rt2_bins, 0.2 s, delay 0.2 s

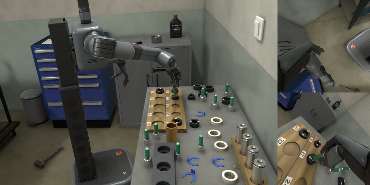R 469 -310 948, 21 -6 -97, 46 89 4, 17, tips 16 28 123, 25 62 125, 6 61 125, -14 43 57. L 239 316 776, -62 9 -78, -78 -5 62, 96, tips 17 13 122, 29 -106 123, 6 -107 125, -18 -107 121. Base. Camera -13 -1564 1543, 19 89 -42, 97 -24 -8

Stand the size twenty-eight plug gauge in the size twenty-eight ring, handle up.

0 157 123 134 125 125 120 154 128 129 128 128 128 128 128 128 128 128 128 129 128 128 128 128 128 128 0 128 128 128 128 128 128 128 128 128 128 128 128 128 128 128
